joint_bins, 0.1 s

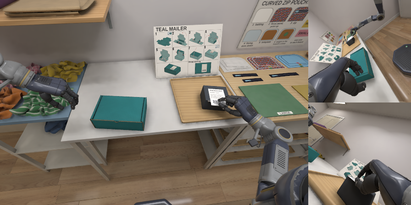R joints 84 24 -46 73 115 -72 -92, 501 -372 910, 74 46 -49, 42 26 87, 0, tips 21 46 119, 15 64 125, 7 43 74, -10 40 66, -21 39 59. L joints 53 70 -53 71 98 -105 -69, 492 280 996, 1 -7 -100, -4 100 -7, 28, tips 15 -25 124, 23 -68 126, 6 -68 126, -10 -40 66, -21 -39 60. Torso joints 552. Base. Head -7 49. Camera 106 -8 1411, 66 -8 -75, -12 -99 0

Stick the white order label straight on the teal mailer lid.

128 128 128 128 128 128 128 4 128 130 128 128 127 128 128 128 128 128 128 128 128 128 128 128 128 128 128 128 128 128 74 128 128 128 128 128 128 128 128 128 128 128 128 128 128 128 128 128 128 128 128 128
